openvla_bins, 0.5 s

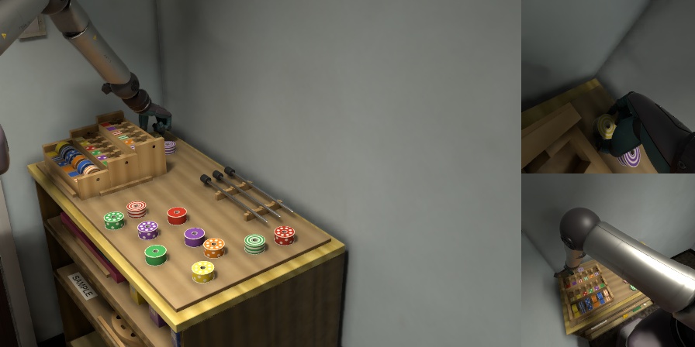R -320 -107 1836, 0 89 46, 54 -39 75, 28, tips 15 16 125, 15 74 126, 7 44 74, -10 40 66, -22 39 59. Base. Camera 784, 0 -89 -46

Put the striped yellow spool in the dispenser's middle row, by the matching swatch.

128 95 111 128 126 127 33 128 131 127 128 126 127 128 128 125 128 128 125 129 128 126 128 128 128
